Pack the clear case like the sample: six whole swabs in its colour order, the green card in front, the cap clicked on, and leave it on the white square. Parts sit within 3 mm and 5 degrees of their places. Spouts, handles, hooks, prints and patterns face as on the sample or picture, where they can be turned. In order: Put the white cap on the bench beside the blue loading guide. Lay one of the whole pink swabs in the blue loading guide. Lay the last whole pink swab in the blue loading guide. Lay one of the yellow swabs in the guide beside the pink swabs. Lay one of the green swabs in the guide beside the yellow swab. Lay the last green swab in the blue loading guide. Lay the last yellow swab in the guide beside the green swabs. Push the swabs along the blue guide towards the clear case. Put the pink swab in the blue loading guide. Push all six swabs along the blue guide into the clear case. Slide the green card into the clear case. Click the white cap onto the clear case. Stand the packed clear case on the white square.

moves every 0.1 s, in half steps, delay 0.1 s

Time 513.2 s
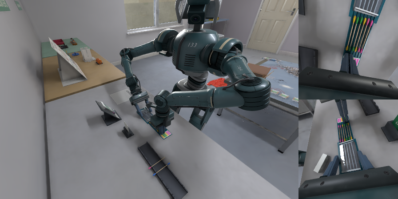C536 R490637402540571442417500444057e454578505 L510637366500600499584500554002e572558333

hold
R500500500500500500497
hold
R500500500500500500497
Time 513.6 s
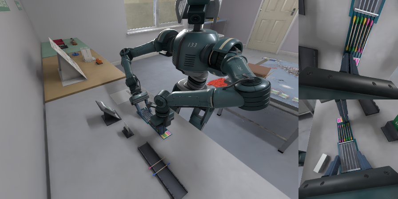C536 R490637402540571442417500444051e454578505 L510637366500600499584500554002e572558333

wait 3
R500500502
hold
hold
R500500500500500500506
hold
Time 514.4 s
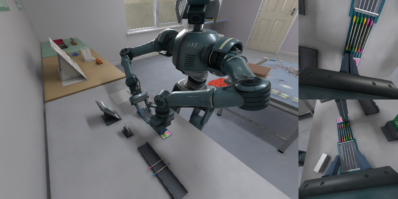C536 R490637402539571442417500444051e454578505 L510637366500600499584500554002e572558333

hold
hold
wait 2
R498500498
hold
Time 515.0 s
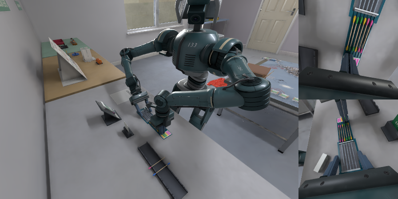C536 R490637402539571442417500444057e454578506 L510637366500600499584500554002e572558333

R500500500500500500497
R500498500500500500496
hold
R500500500500500500497
